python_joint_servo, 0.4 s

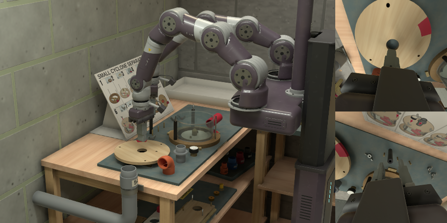R joints -15 61 10 61 0 47 -15, 570 -55 117, 0 0 -100, 50 -87 0, 35. L joints -1 47 18 91 -1 25 -8, 478 185 96, -1 1 -100, -17 -99 0, 0. Torso joints 803. Base. Camera -493 1801 876, 44 -83 -34, -88 -47 0
right.servo_j([-0.257, 1.072, 0.177, 1.066, 0.001, 0.822, -0.266])
right.gripper.move(0.035)
left.servo_j([-0.011, 0.812, 0.310, 1.594, -0.012, 0.432, -0.148])
left.gripper.move(0.000)
torso.move(0.803)
base.move(0.000, 0.000, 0.000)

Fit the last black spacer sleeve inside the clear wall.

right.servo_j([-0.258, 1.072, 0.178, 1.065, 0.001, 0.820, -0.266])
left.servo_j([-0.019, 0.837, 0.313, 1.575, 0.004, 0.422, -0.161])
